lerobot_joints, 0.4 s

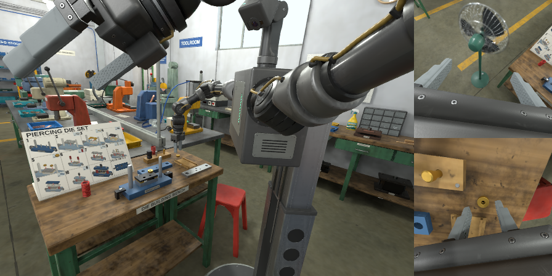R joints 91 68 -125 89 -56 1 -46, 424 -562 53, 0 0 -100, -38 -92 0, 45. L joints 28 116 14 141 -65 3 -38, 409 449 531, 80 4 -60, -6 -99 -15, 110. Torso joints 799. Base. Camera 237 702 536, 0 -96 -29, -100 -1 6
{"right_j1.pos": 90.5, "right_j2.pos": 68.3, "right_j3.pos": -124.6, "right_j4.pos": 89.5, "right_j5.pos": -55.9, "right_j6.pos": 0.7, "right_j7.pos": -46.2, "right_grip.pos": 41, "left_j1.pos": 27.9, "left_j2.pos": 116.0, "left_j3.pos": 13.7, "left_j4.pos": 140.8, "left_j5.pos": -65.4, "left_j6.pos": 3.4, "left_j7.pos": -38.5, "left_grip.pos": 100, "t1.pos": 799.3, "forward.pos": 0.0, "left.pos": 0.0, "turn_left.pos": 0.0}

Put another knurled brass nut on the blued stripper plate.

{"right_j1.pos": 88.6, "right_j2.pos": 67.5, "right_j3.pos": -124.7, "right_j4.pos": 88.4, "right_j5.pos": -54.0, "right_j6.pos": 0.6, "right_j7.pos": -46.3, "right_grip.pos": 41, "left_j1.pos": 27.9, "left_j2.pos": 116.1, "left_j3.pos": 13.8, "left_j4.pos": 140.8, "left_j5.pos": -65.4, "left_j6.pos": 3.4, "left_j7.pos": -38.4, "left_grip.pos": 100, "t1.pos": 799.2, "forward.pos": 0.0, "left.pos": 0.0, "turn_left.pos": 0.0}
